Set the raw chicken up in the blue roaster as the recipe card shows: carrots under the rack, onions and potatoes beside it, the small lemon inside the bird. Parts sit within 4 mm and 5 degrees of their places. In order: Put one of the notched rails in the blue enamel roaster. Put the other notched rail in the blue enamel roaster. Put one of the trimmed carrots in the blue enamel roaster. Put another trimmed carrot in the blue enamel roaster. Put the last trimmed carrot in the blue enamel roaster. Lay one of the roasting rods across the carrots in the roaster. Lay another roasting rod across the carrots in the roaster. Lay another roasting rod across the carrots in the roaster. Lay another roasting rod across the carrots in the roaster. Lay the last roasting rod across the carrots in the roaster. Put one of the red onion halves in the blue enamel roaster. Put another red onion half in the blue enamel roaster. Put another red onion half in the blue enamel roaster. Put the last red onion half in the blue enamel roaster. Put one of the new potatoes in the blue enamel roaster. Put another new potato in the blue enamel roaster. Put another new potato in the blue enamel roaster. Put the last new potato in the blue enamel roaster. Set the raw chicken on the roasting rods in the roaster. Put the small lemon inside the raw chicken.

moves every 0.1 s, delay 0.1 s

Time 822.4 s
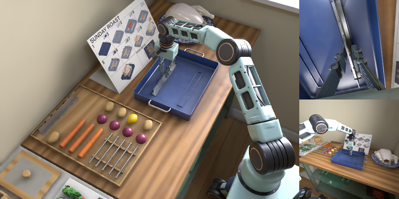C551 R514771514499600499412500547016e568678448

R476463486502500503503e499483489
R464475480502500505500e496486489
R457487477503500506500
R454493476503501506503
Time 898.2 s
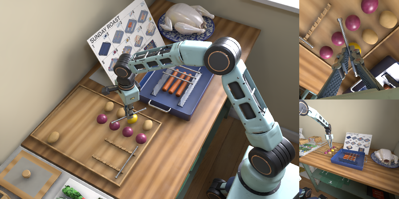C551 R475761445500600499456501590006e549653416

R533500535500518500500e518496510
R533500536500518500500
R532500535500518500500
R533500535501518499500
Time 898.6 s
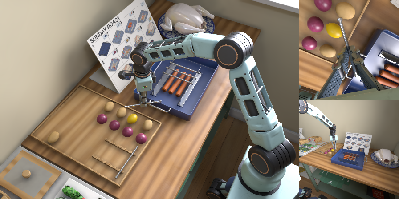C551 R490761460499600499482501598006e557651420

R533500535501519499500
R532500535500519500500
R533500536500518500500
R534500536500518500500
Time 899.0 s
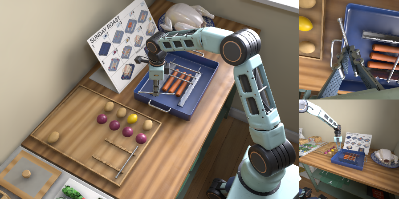C551 R504761476499600499511501599006e562651423

R533500535501518500500
R532503535501518500500
R530505532500517500500
R522509523500512500500
